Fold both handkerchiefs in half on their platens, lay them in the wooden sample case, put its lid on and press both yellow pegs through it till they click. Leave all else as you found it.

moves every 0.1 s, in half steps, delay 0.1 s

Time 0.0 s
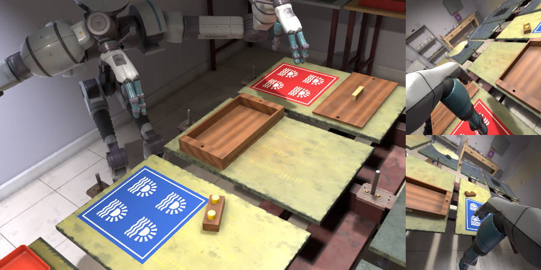C536 R431667534500600500547500412119t521486652i530630654m506630655e309646533 L567664599500600500453500588119t522514652i530370654m506370654e549681710

hold
B502498505
B506495517
B511490533
B517485548
B522482559
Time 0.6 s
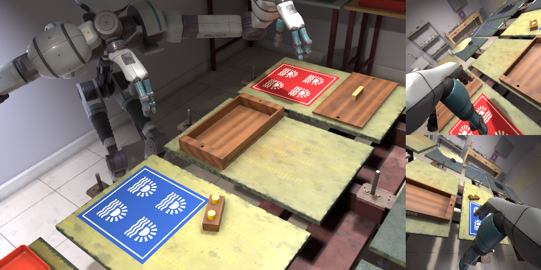C536 R440667534500600500553500415119t521486652i530630654m506630655e317646527 L572663609500600500447500585119t522514652i530370654m506370654e548681715

B524480566
B524479568
B523480566
B521483559
B517486548
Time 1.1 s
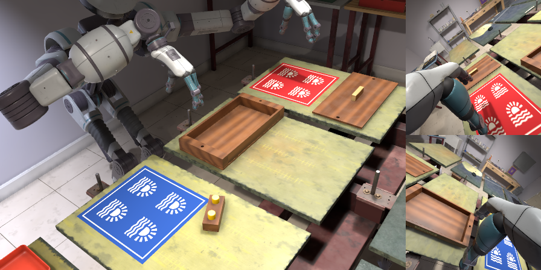C536 R475667539500600500572500431119t521486652i530630654m506630655e356646503 L585664643500600500428500569119t522514652i530370654m506370654e535681741

B512490534
B506495517
hold
hold
hold
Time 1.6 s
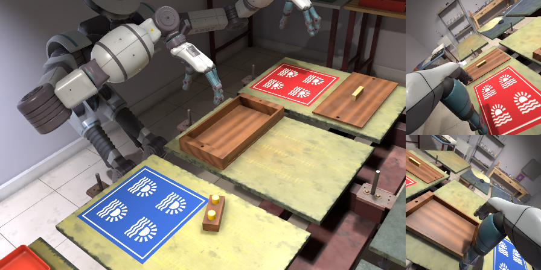C536 R487667543499600500578500437119t521486652i530630654m506630655e376646495 L587664656500600500422500563119t522514652i530370654m506370654e528681751

hold
hold
hold
hold
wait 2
L500498500500500498500
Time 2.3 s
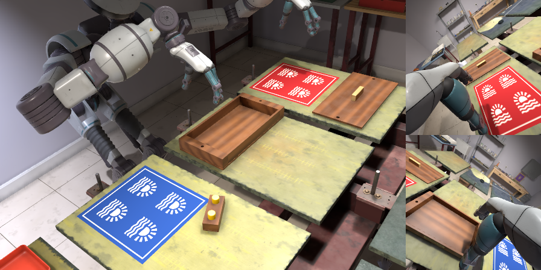C536 R487667543500600500578500437119t521486652i530630654m506630655e376646495 L587664656500600500422500563119t522514652i530370654m506370654e528681751

L498496500500500496500e495488512
L494494502502502494500e490476523
L492492503503502492500e488472527
L492494505503502490500e483468535
L491498509503502490500e476462544
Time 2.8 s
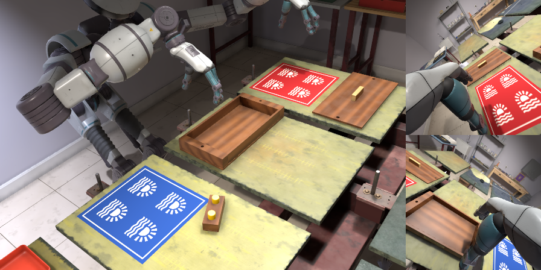C536 R487667543500600500578500437119t521486652i530630654m506630655e376646495 L586662656505600502423503564119t522514652i530370654m506370654e526677755

L491502515503502490500e472460546
L488506519501502490500e466460551
L486512525501502492500e462464555
L486520531498502494500e455468561
L485528535e449476562
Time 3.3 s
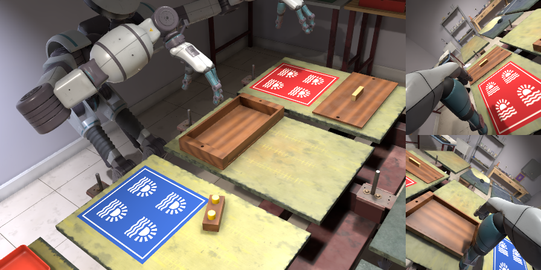C536 R487667543500600500578500437119t521486652i530630654m506630655e375646495 L583664662514599504425507565119t522514652i530370654m506370654e518667767

L483534541496500498500
L483540541496500500500
L481544541494500502500e443492558
L479546538492500503500
L479544534492500503500
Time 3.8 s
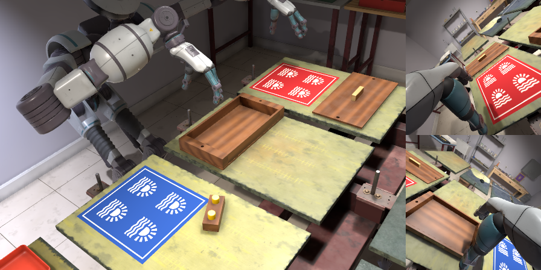C536 R487667543500600500578500437119t521486652i530630654m506630655e376646495 L578675672515599500425511565119t522514652i530370654m506370654e503662783

L478538528492500503500
L478536524492498505500e459510533
L480532519492498505500e476546522
L485532515492500505500e479544516
L487532511e481534515
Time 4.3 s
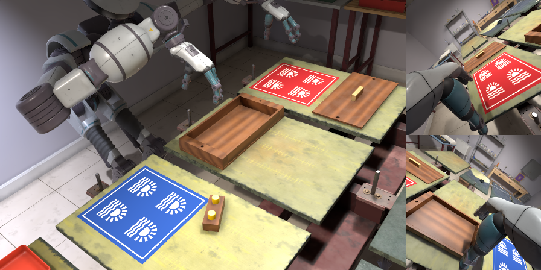C536 R487667543500600500578500437119t521486652i530630654m506630655e375646495 L573683678512599494424513564119t522514652i530370654m506370654e491662793

L491518507496500502500e487520509
hold
hold
hold
hold
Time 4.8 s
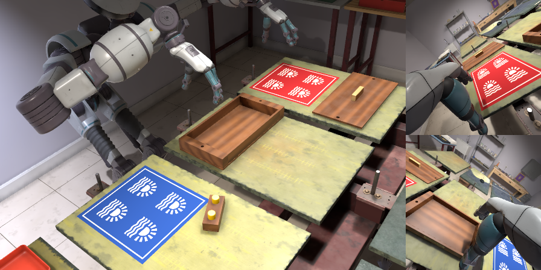C536 R487667543500600500578500437119t521486652i530630654m506630655e375646495 L572686679511599491424514563119t522514652i530370654m506370654e488666795

R507502515t500502501i500498501m500497500 Lt500498501i500502501m500503500
R516506529500498498500t500506501i500494501m500494500 Lt500494501i500506501m500506500
R528512550498496498500t500509501i500491501m500491500 Lt500491501i500509501m500509500
R539516569498494498500t500510501i500490500m500490500 L500502500t500490501i500510500m500510500
R546518584498492498500t500506500i500490500m500489500e575492520 Lt500494500i500510500m500511500
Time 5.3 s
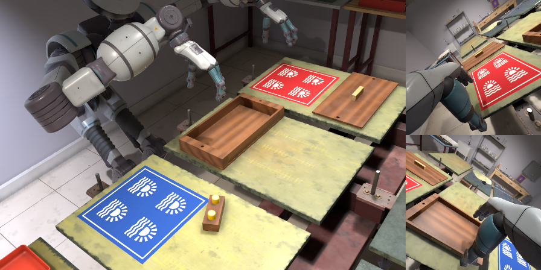C536 R491669551501600499579499438107t522494653i530621655m506623654e381646496 L572686679511599491424514563108t522506653i530379655m506377654e489666795

R545518588498492496500t500505500i500496500m500495500e578490524 Lt500495500i500504500m500505500
R545518588496494496500t500504500i500497500m500496500e582492529 Lt499496500i500503500m500504500
R545518586498494496500m500499500e582492533 Li500502500m500501500
R547518586498492496500t500511501i500492500m500496500e580494534 Lt500489501i500508500m500504500
R547518586498492496500t500501500i500501500m500499500e579494536 Lt500499500i500499500m500501500
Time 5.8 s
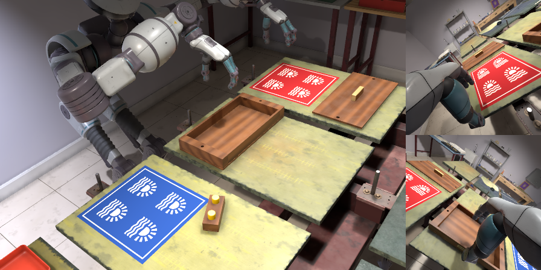C536 R504674574504600497583495444092t522502653i530613655m506614654e403644504 L572687679511599491424514563092t521499653i530387655m506386654e489666795

R547520588498492496500t500508500i500496500m500497500e579498542 Lt501493500i500504500m500503500
R547518586498492496500t500496499i500503500m500501500e579500546 Lt500504499i500497500m500499500
R545520586498494496500e574498548
R545518586498494496500m500501500 Lm500499500
R545518588498492496500
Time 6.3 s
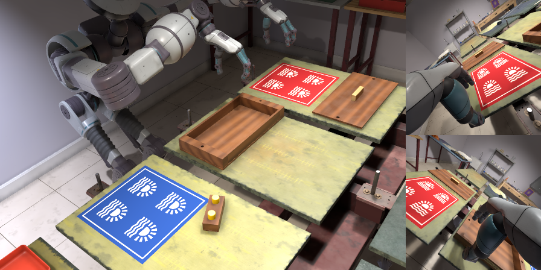C536 R516679598507600496586492450089t522504653i530613655m506613654e425642516 L572687679511599491424514563089t521496653i530388655m506387654e489667795

R545520588498492496500e570504558
R547518586498492496500e566502559
R545518586498492496500e561500561
R544518582498494496500e556502559
R540516575498494494500e551504560
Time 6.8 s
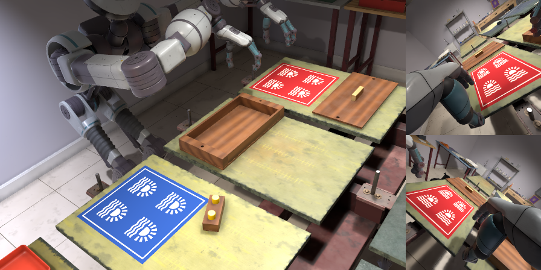C536 R529684622510599494589488456090t521503653i530613655m506613654e444643533 L572687679511599492424514563090t521497653i530387655m506387654e489667794

R529512559e535504541
R519508536
R509504515500498498500
R502500504
hold
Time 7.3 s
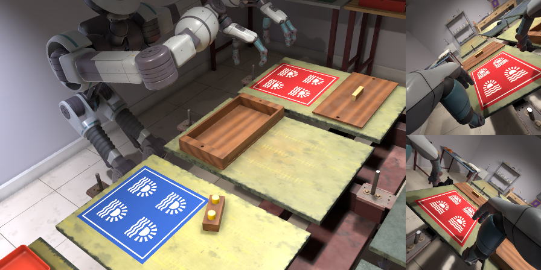C536 R535686633513599494590486459090t522503653i530613655m506613654e452643544 L572687679511599491424514563090t521497653i530387655m506387654e489667795

R500500500
hold
hold
hold
R498514500498498494500 L498512500496500496500
R496528500497494488500 L498528500491500491500
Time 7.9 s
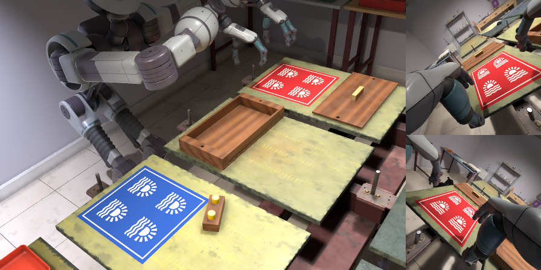C536 R535686633513599494590486459090t522503653i530613655m506613654e452643543 L572687679511599491424514563090t521497653i530387655m506387654e489667795

R496546500493492481500 L498546502485500485500
R496556502490490475500e493520485 L498558504482498478500
R494562502490490471500e493524485 L496564504480498476500e439510531
R492562501490488471500e495530486 L496562504480500476500e448516528
R492566499490488473500e497536488 L496564502480500476500e454522522
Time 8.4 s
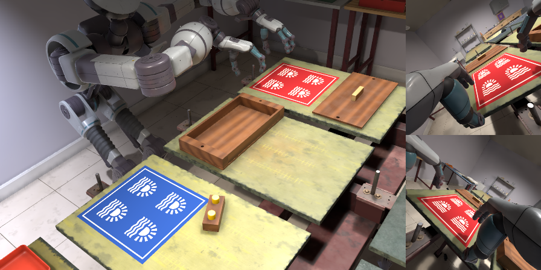C536 R535698633533594489588466467090t522503653i530613655m506613654e451649540 L572699679526594479427534559090t521497653i530387655m506387654e476668801

R496564500490490473500e499538490 L496564502480500476500e457532515
R496560500492490477500e500536496 L496560502483500481500e467546511
R496552502493492481500e502532500 L498552502487500485500
R498540500497496490500e502524500 L498542500493500491500
R500534500e504520502 L498534500
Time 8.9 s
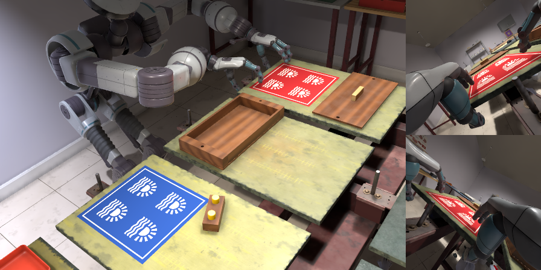C536 R534714633554583486580444479090t522503653i530613655m506613654e451658538 L572714679544583465435556552090t521497653i530387655m506387654e466678805

R500522498500500500500 L500522500
R500516500 L502514500
L500508500
L500506500500500500500
L502506500
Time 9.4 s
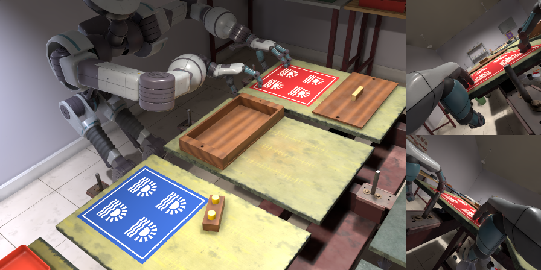C536 R534719633556582486579443480090t522503653i530614655m506614654e451662538 L572719679545582464436558551091t521497653i530386655m506386654e465682805

hold
Li500502500
R502506498 Lm500502500
R502510498 Li501503500
hold
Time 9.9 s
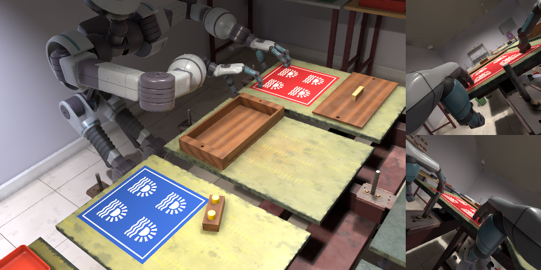C536 R534720633556582486579442480091t522503653i530614655m506614654e451662538 L572720679546581464437558551092t521498653i530386654m506386654e465683805

hold
R502508500500500502500i500498499m500498500 Li500503500m500503500
hold
Ri500497500 Li500503501m500503501
R498506502m500497501 L498504504i500504501
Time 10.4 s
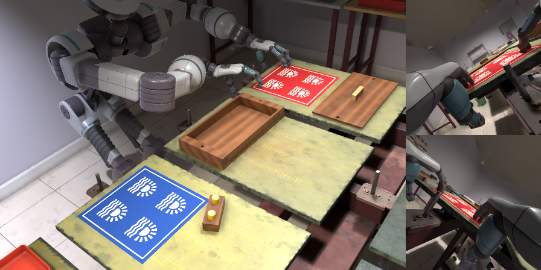C536 R534720633557581486579442480092t522502653i530614654m506615654e451662538 L572720679546581464437558551091t521498653i530386654m506386654e465683805

R491506507 L491504509
R483504515i501496501m500496501e505502508 L485504515
R476504520m500495500e507496509 L478506520m500504500
R474504522m500494500 L474506522
R476504522i500496501 L474506522
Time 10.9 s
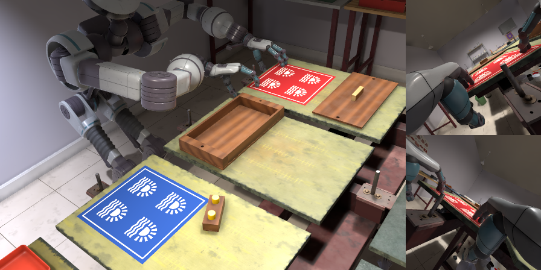C536 R530720636557581486579442480092t522502653i530614654m506615655e452662540 L568720682546581464437558551091t521498653i530386655m506386655e460682807

R480504519i500496501m500495500 L481504517m500504499
R487504513m500495500 L489504513i500504500
R493494508i500496500 L496494506
R498486504e500484500 L498484502
R500486500i500499500m500499500 L500486500i500501500m500500501
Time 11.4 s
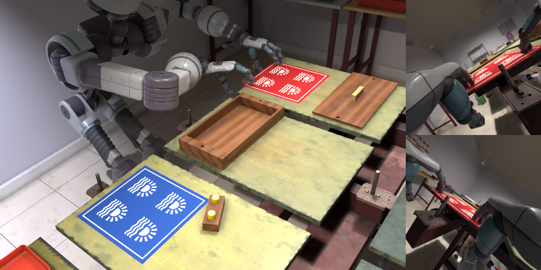C536 R526719640556582486579442480088t522502653i530611655m506610655e454663542 L564718685545581464437558551088t521498653i530389655m506389654e454681809

Ri500502500m500503500 Li500498500m500498500
Ri500503500 L500500500i500497500
Rm500503500 Lm500498500
Rt500503501i500499500m500498500 Lt500497500i500502500m500502500
R502500498t500507501i500496500m500495500 L502500498t500493500i500505500m500505500
R506500496t500506500 L506498494
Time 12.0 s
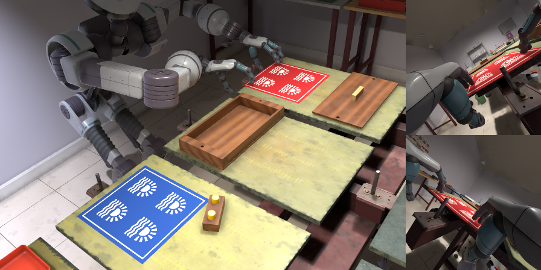C536 R526717640556582486579443480089t522503653i530612655m506612655e454661542 L564717685545582464436557551089t521497653i530388655m506387654e454679809

R517498489t500503500i500496500m500495500 L517498487t500494500i500505500m500505500
R525496484t500502500i500496500m500495500 L526498480t500495500i500505500m500505500
R530496478t500503500i500496500m500495500e489492485 L530496474t500495500i500505500m500505500
R530496476i500496500m500495500e489492487 L532496472t500495500i500505500m500505500
R526496482t500503500i500496500m500495500e491492487 L526496478t500495500i500505500m500505500
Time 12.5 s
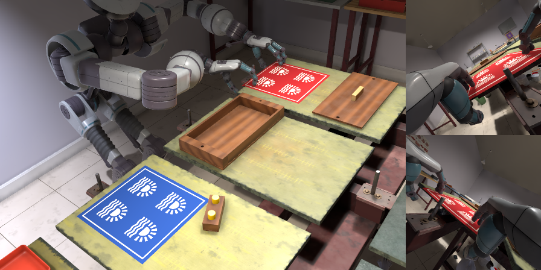C536 R531717636555582486580443480075t522509654i530606655m506604655e452661540 L569717681545582464436557551072t521488653i530396655m506396654e461679807

R517496489t500503500i500496500m500495500 L517496487t500496500i500505500m500505500
R508496497t500504500i500495500m500495500 L506496496t500496500i500505500m500505500
R502494502i500495500m500494500 L500494500t500496500i500505500m500505500
R498496504t500504500i500495500m500494500 L498494502t500496500i500505500m500505500
R498496504t500504500i500495500m500494500 L496496502t500496500i500505500m500505500
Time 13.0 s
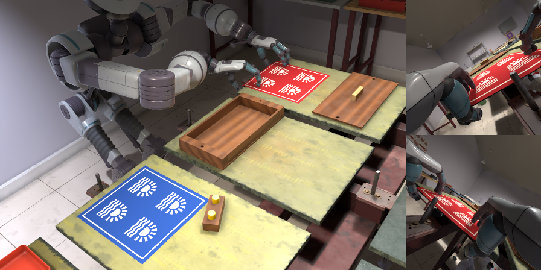C536 R535716634555582486580443480063t522514653i530599655m506596655e451660538 L573716678545582464436557551058t522482653i530404655m506403654e467679805

R498496506t500504500i500494500m500494500 L496496504t500496500i500505500m500505500
R498496506t500504500i500494500m500494500 L496496504t500496500i500505500m500505500
R498496506t500504500i500494500m500494500 L496496504t500496500i500505500m500505500
R498496504t499505500i500494500m500494500 L496496504t500496500i500505500m500505500
R498496504t499505500i500494500m500494500 L496496504t500496500i500506500m500505500
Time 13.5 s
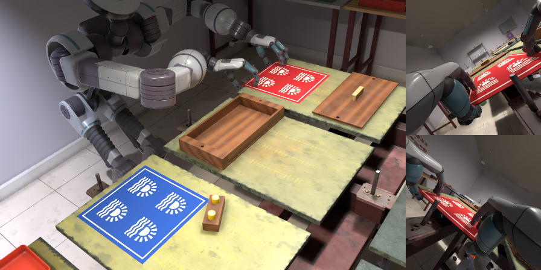C536 R534715635556582486579443480048t522520654i530590655m506587655e452660539 L572714679545582464436558551044t522476653i530411655m506411654e465678805

R498496506t500505500i500494500m500494500 L496496504t500496500i500505500m500505500
R498496506t500506500i500494500m500494500 L496496504t500496500i500506500m500505500
R498496506t500506500i500494500m500494500 L496496504t500496500i500506500m500505500
R498496504t500506500i500494500m500494500 L496496504t500496500i500506500m500505500
R498496504t500506500i500493500m500494500 L496496504t500496500i500506500m500505500
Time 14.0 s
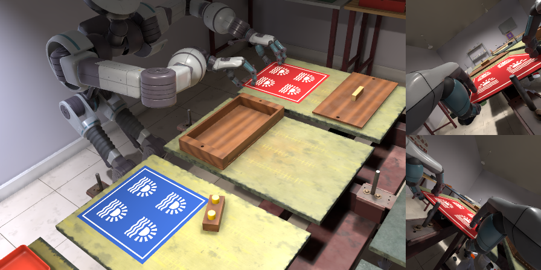C536 R534713637556582486579443480031t521528654i530581655m506577655e452659540 L571713680545582464436558551030t522470653i530420655m506419654e464677806

R498496504t500506500i500493500m500494500e502490502 L496496502t500496500i500506500m500505500
R498496506t500506500i500493500m500494500 L496496502t500496500i500506500m500505500
R498496506t500506499i500493499m500494499 L496496504t500496500i500506500m500505500
R498496504t500506499i500493499m500494499 L498496504t499495500i500506500m500505500
R498496504t500506500i500494500 L498496504t499495500i500506500m500505500
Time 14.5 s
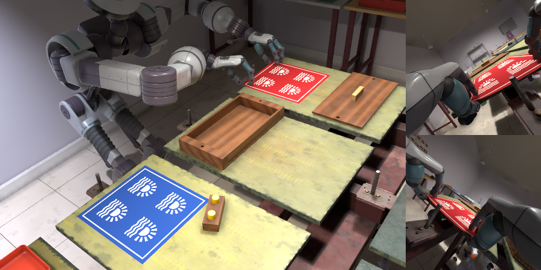C536 R533712638556582486579443480012t522537653i530571655m506568655e453658541 L569712681545582464436557551016t522465653i530429655m506427654e462677807

R498496504i500496500m500498500 L496496504t500495500m500505500
R498496506t500504500 L496496504t500495500i500503499m500505500
R498496506t500506500 L496496504t500495500m500504500
R500496506t500506500i500498500m500498500 L496496504t500495500i500502500m500504500
R500496504t500505500i500496500m500496500 Lt500495500i500504500m500505500
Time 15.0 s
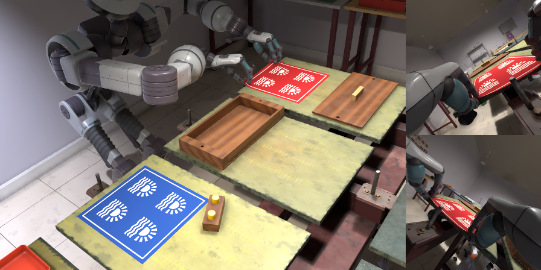C536 R532711639556582486579443480000t522544653i530564655m506564654e454658542 L568711682545582464436558551001t521457653i530436654m506434655e461676807

Rt500506500 L498500502t500495500
Rt500507499 Lt500495500
Rt500504499m500499500 Lt500494500
R500498500t500509497i499493497m500497498 L502498500500500502500t500497499i500503499
R502488498506500506500t501515495i499489496m500495497 L506488502506500506500t501491497i500506498m500503499
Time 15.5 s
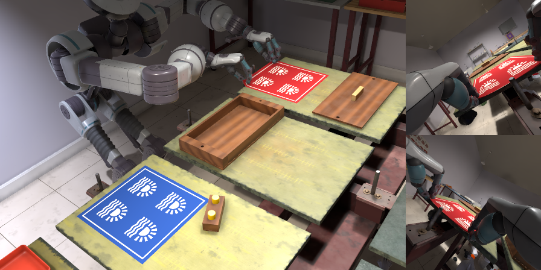C536 R532711640556582486579443480000t522547654i530564655m506562655e454658542 L568710682545582464436558551000t521454654i530438655m506439655e460676808

R506476494511500513500t501518494i499487495m500494497e487488485 L510476501511500511500t501486495i499510497m500505498
R511464489513500515500e483478483 L513464493513500515500t502482494i499511496m500505497
R515456487513500517500 L515456485513500517500
R517456485513498515500 L517458483513500517500
R517464485513498513500 L519466485513500515500
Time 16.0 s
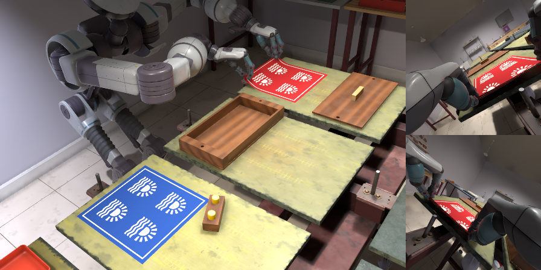C536 R534704638546588493585454475000t521548654i530562655m505560654e451654539 L570703681536589471431546556000t521452654i530438655m506441654e467664805

R511480491507500509500 L511480489
R504494496
hold
hold
hold
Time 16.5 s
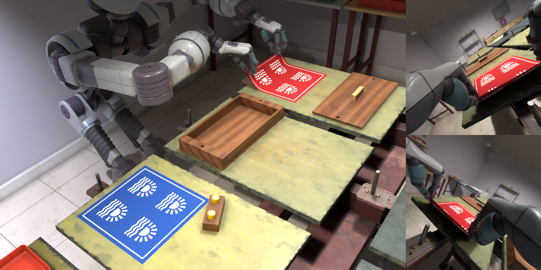C536 R536699637540592498588461474000t521548654i530562655m505560654e449653536 L572699679529593476428538558000t521452654i530438655m506441654e474662803

hold
hold
hold
R513480489511500513500e491492489 L515478491511500513500e542504481
R526460478522500526500e483488483 L528460478522500526500
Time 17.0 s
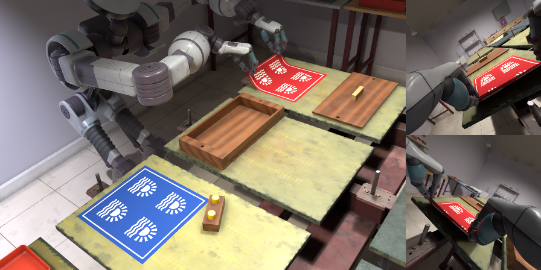C536 R536699637539592499589462473000t521548654i530562655m505560654e449653536 L572699680528593477427536558000t521452654i530438655m506441654e474662803

R535454467524500528500e481490480 L537458465524500528500
R539462463520500524500e487494487 L541464461520500524500
R545464461517500519500e491500489 L547466460517500519500
R549470458515500515500e494502494 L551470458515500517500
R556480454513500513500e498504498 L556480454515500515500
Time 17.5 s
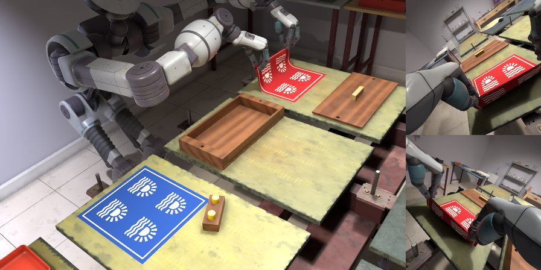C536 R546688628518597516594488468000t521548654i530563655m505560654e445651532 L583688671506600494423509563000t521452653i530438655m506441654e498664787

R556490452511500513500 L556490450513500511500
R556508452511500511500 L556510450511500509500
R556522450509500509500 L558526450509498509500
R556534452507500509500e508528505 L556534452509498509500
R554540454507500509500e511524509 L554540454507500509500
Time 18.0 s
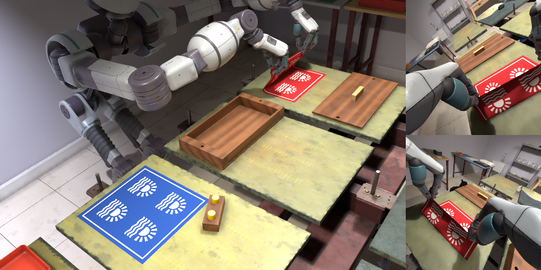C536 R563691614505596527595504468000t521548654i530563655m505560654e447657534 L599691657493600505422491562000t521452653i530438655m506440654e522665762

R547538460508500507500e513526511 L549542458508500507500
R543536463506500506500e513526513 L545540463508500507500
R539538467506502504500e513526513 L539538467506500504500
R537540469506502504500e511526513 L537540469506500504500
R532542472504500504500e511526513 L534542473506500504500
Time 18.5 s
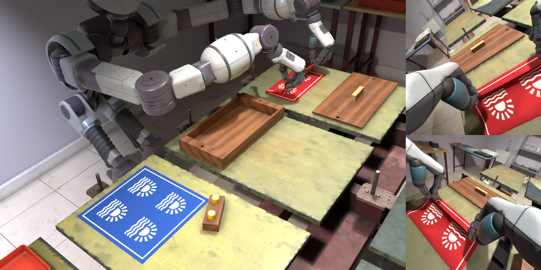C536 R573700606499595532594512468000t521548654i530563655m505560654e450662537 L610701648486598511423483562000t521452653i530438655m506440654e530667749

R528540476504500504500e511522513 L528540474504500502500
R515526485 L517524485502500500500
hold
L498498502
hold
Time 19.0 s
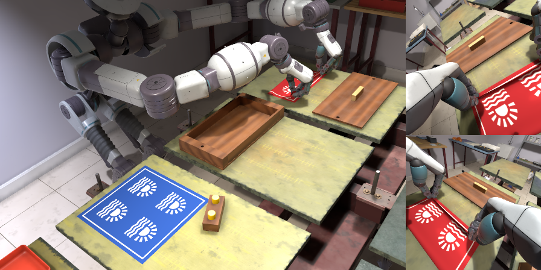C536 R578707602496594534594515469000t521548654i530563655m505560654e452667539 L615707644484598513424479561000t521451653i530438655m506440654e534669740

hold
R502502498
hold
L502500500
hold
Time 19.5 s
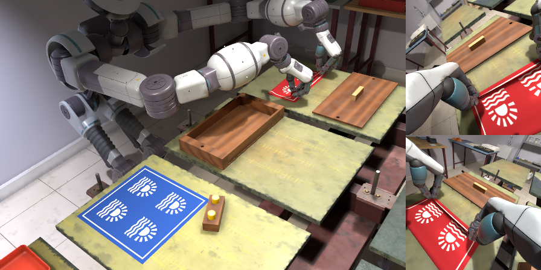C536 R578707602496594534594515469000t521548654i530563655m505560654e452667539 L615708644484598513424480562000t521451653i530438655m506440654e534669741

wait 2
Rt501514495i499491496m501498498 Lt502487496i500509497m500501499
Rt501501498i500503500m500509500 Lt501499499i500496500m500490501
Rt500487500i500517501m500519501 Lt500513499i500483501m500485500
Rt500482500i500521501m500523501 Lt500517500i499482500m500481500
Rt500482500i500522500 Lt500517500i500478499m500483500
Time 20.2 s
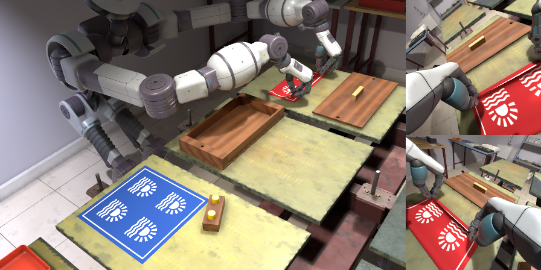C536 R578707602496594534594515469001t521547653i530568655m505569654e452667539 L615708644484598513424480562000t521454653i530434656m506432654e534669740

Rt500491500i500509499 Lt500509501i500488499
Rt500497500 Lt500503500
hold
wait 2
R500498500
R500496500 L500496498
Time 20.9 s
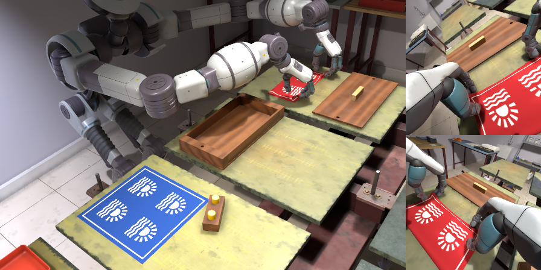C536 R578707602496594534594515469035t521530653i530586655m506585655e452667539 L615708644484598513424480561034t521469653i530414655m505415654e534669740

R500486500 L500486498
R500472500 L500472500
R500462500 L498462502
R500462502 L498460500
R492456495 L491456493e502480494
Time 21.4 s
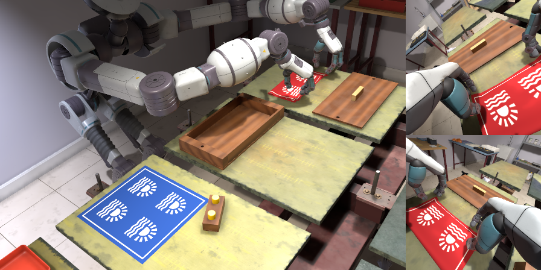C536 R578701602496594534594515469035t521530653i530586655m506585655e452664539 L615702644484598513424480562034t521469653i530414655m505415654e534668740

R477446484 L477448484
R456442468e469470463 L458442471
R435450455e450476444 L437450455
R422462444e437484433 L422462446
R417476439500500502500e427492430 L416474441
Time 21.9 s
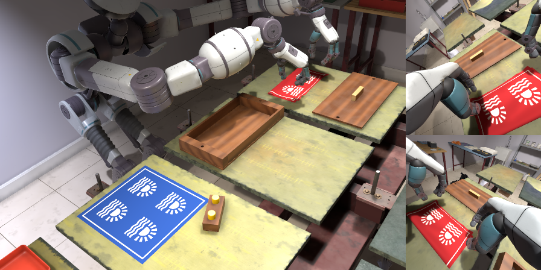C536 R567687594497594534594514468034t521530653i530586655m506585655e442657528 L604688636485598513424480562034t521469653i530414655m505415654e535663737

R415482439498502502500 L417482439498502500500
R415490439496504500500 L415492439496504500500
R413498437494504500500 L412498441496504500500
R413502437494504502500e416500443 L413500439496504498500e505496484
R413504435494504502500e414496447 L413500437496504498500e506494480
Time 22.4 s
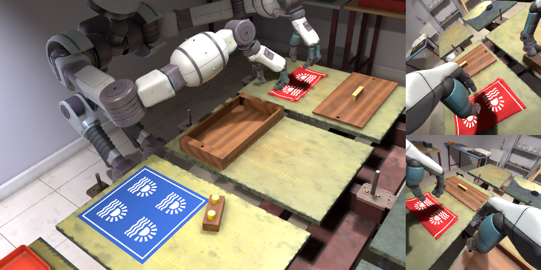C536 R544684577499595530593512465034t521530653i530586655m506585655e420657511 L581685620487598511425483564034t521469653i530414655m505415654e537662734

R413504435494504502500e412500451 L415500439496504498500e508496473
R413502437494504500500e409502455 L415502439496504498500e511502465
R413502437494506500500e407502461 L415502439496504498500e513502461
R413502435494506502500e407502465 L413502439496504498500e511496457
R413502437494504502500e404502468 L413500439496504498500e512496453
